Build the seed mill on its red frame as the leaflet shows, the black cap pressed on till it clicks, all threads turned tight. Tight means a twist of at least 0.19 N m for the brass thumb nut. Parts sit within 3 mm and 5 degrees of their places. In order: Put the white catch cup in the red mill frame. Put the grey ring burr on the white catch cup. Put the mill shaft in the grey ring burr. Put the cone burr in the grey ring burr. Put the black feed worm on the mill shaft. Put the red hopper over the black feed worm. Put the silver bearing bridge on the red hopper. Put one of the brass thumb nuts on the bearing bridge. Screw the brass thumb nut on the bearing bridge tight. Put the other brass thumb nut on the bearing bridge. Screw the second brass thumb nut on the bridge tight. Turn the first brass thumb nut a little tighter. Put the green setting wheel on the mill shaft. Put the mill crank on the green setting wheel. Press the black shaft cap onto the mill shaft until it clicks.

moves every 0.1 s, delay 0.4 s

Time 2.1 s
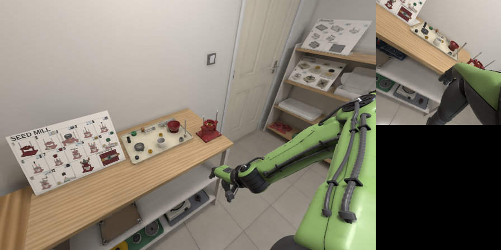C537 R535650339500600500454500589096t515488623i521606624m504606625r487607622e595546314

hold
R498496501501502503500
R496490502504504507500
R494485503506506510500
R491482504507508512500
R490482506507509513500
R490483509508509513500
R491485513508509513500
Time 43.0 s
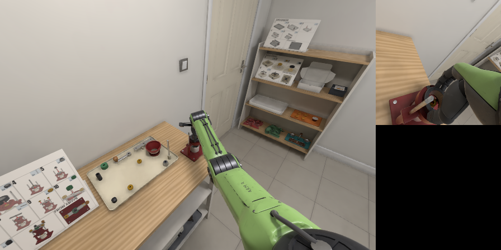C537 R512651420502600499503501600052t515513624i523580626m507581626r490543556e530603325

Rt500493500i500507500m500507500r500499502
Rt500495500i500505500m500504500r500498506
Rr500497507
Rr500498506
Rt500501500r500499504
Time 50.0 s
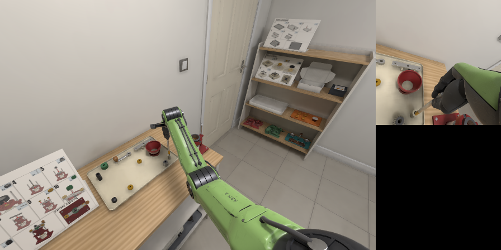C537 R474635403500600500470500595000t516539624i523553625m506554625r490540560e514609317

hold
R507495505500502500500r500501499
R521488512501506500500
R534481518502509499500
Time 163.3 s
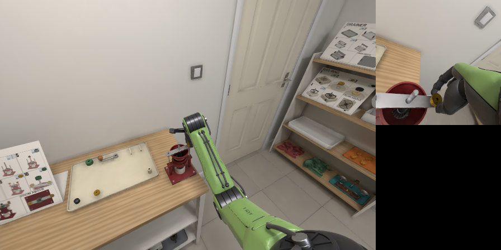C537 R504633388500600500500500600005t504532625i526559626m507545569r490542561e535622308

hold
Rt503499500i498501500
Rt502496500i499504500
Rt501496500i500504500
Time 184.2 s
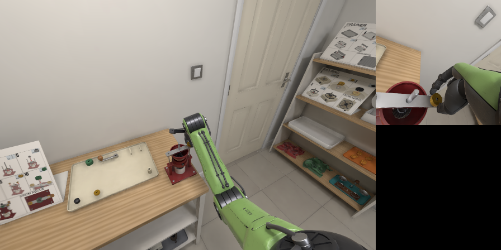C537 R504634388500600500500500600002t501534624i529557625m507545569r490542561e535622308

Rt511506498i493494497
Rt512507498i494493497
Rt511508498i494492497
Rt511509497i495491497
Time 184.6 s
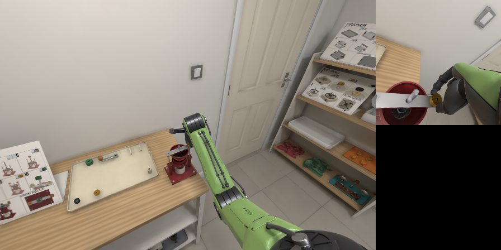C537 R504633388500600500500500600004t504533624i527558626m507545569r490542561e535622308

hold
Rt505500500i498500500
Rt503498500i499503500
Rt502497500i499504500
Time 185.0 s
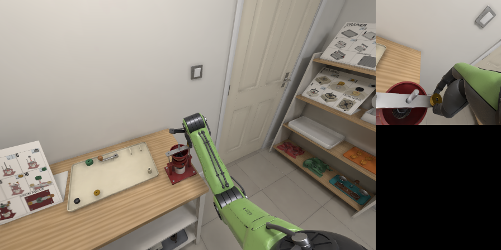C537 R504634388500600500500500600010t510529624i519562626m507545569r490542561e535622308

Rt498497499i502503499
Rt491500500i509500500
Rt485504500i513496500
Rt485507500i513493500
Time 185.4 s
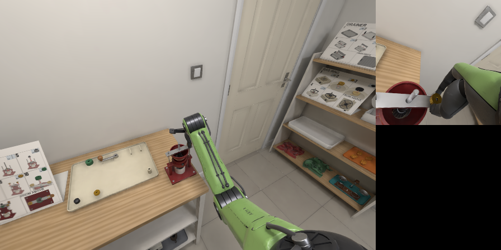C537 R504634388500600500500500600013t516527625i515565626m507545569r490542561e535622308

Rt492508499i507492499
Rt501510500i500491499
Rt507511499i495490498
Rt508510499i494490497
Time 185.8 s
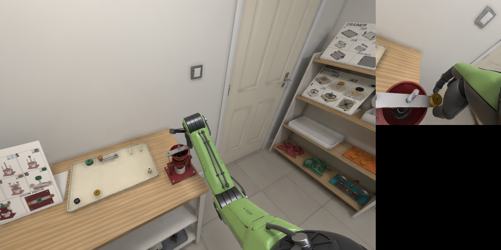C537 R504634388500600500500500600013t505527624i526564626m507545569r490542561e535622308

Rt509506499i495493497
Rt509505499i495493497
Rt510505499i494494497
Rt511506498i494494497
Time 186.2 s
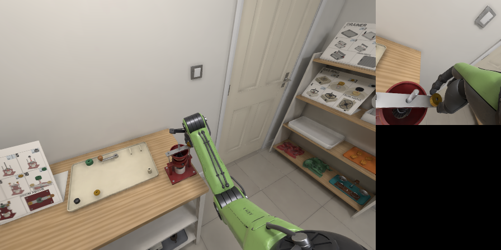C537 R504633388500600500500500600002t502534624i529557626m507545569r490542561e535622308

Rt512507498i494493497
Rt512508498i494492497
Rt512509498i494491497
Rt511510497
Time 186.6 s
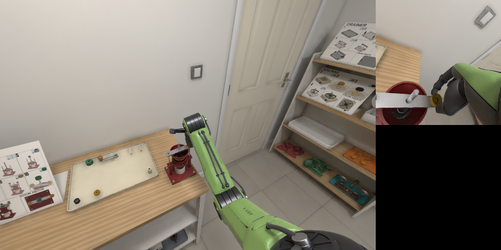C537 R504634388500600500500500600005t504532624i526559626m507545569r490542561e535622308

Ri498490497
Rt504499499i498501499
Rt502496500i499504500
Rt499496500i500504500
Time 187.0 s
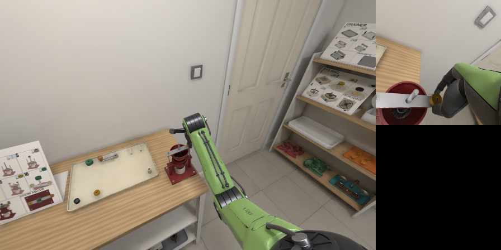C537 R504634388500600500500500600011t511528625i518563626m507545569r490542561e535622308

Rt493499500i506502500
Rt487503500i512498500
Rt485507500i515494500
Rt489508500i510492500
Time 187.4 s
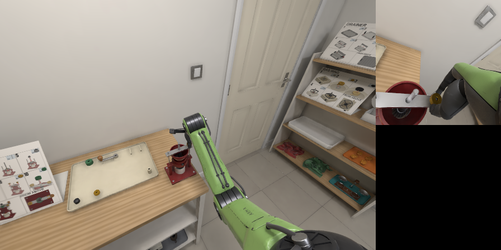C537 R504634388500600500500500600015t516526624i515566626m507545569r490542561e535622308

Rt498509500i503491499
Rt505510499i496490498
Rt509510499i494489497
Rt509506499i495493498
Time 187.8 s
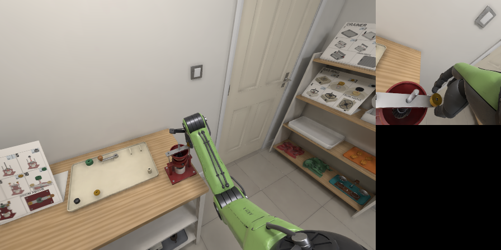C537 R504634388500600500500500600011t502529624i529563626m507545569r490542561e535622308

R500500500i495494498
Rt509505499i494494497
Rt510506498i494494497
Rt511506498i494494497
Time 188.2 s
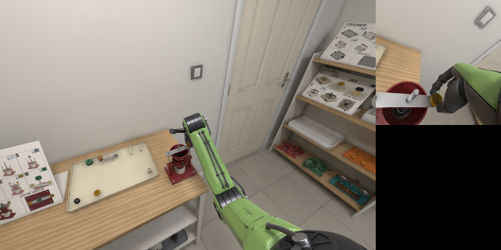C537 R504634388500600500500500600001t502535624i529556625m507545569r490542561e535622308

Rt511507498i494493497
Rt511509498i494492497
Rt510510497i495491497
hold
